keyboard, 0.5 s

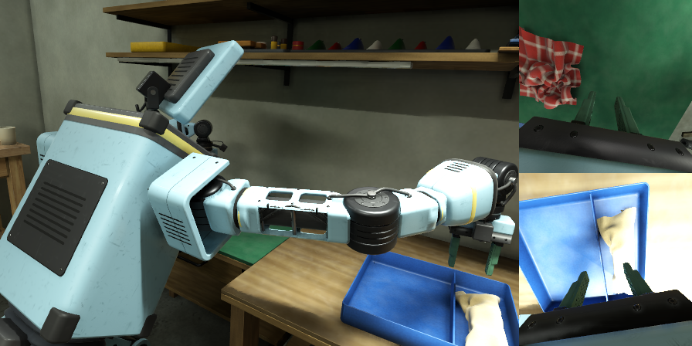R 494 373 667, 1 100 -1, 91 -1 -41, 62. L -200 403 1328, 7 100 -5, -51 0 -86, 34. Base. Camera 513, 1 27 96, 100 -5 0

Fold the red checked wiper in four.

R> a12 r18 w14 q2 x3
